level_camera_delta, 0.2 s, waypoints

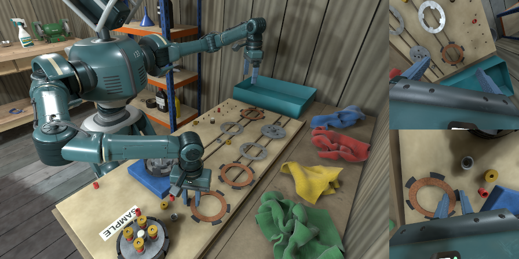R -15 542 415, 0 100 -2, -98 0 19, 26. L 249 343 942, 1 100 -1, -8 1 100, 110. Base. Camera 567, -1 56 83, 100 1 0

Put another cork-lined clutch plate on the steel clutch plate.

R501504500500500499474 L501500499501500500500 B500500500
